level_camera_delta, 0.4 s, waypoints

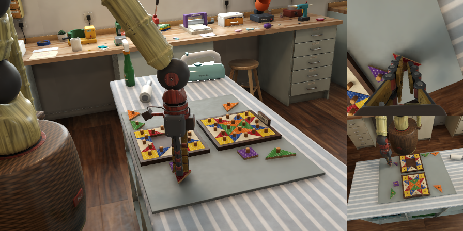R -20 551 842, 0 100 -1, -17 -1 -99, 9. Base. Camera 597, -3 42 91, 100 7 0

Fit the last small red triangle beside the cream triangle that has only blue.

R501467531500499501491 B500500500
